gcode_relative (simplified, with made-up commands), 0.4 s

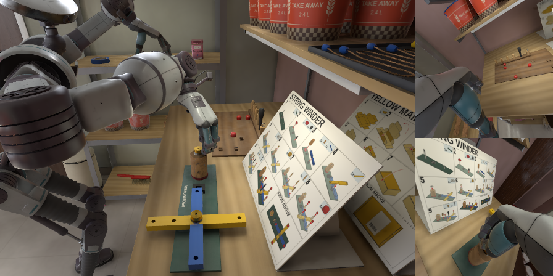R 531 -510 1017, 2 0 -100, 3 -100 0, 0, tips 23 54 149, 33 70 153, 9 72 153. L 509 15 1203, 0 0 -100, -100 0 0, 119, tips 21 14 152, 30 -130 154, 6 -130 154. Camera 270 -1134 1406, 35 81 -47, 91 -41 -2

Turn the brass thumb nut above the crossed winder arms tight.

T1 G91 G1 X0.4 Y0.7 Z0.0 A-0.2 B-0.1 C3.0 S40.4
T1 M100 (thumb) -0.7 -11.3 1.2
T1 M100 (index) 0.2 7.5 0.4
T1 M100 (middle) -0.2 7.0 0.6
T2 G91 G1 X0.1 Y0.2 Z0.0
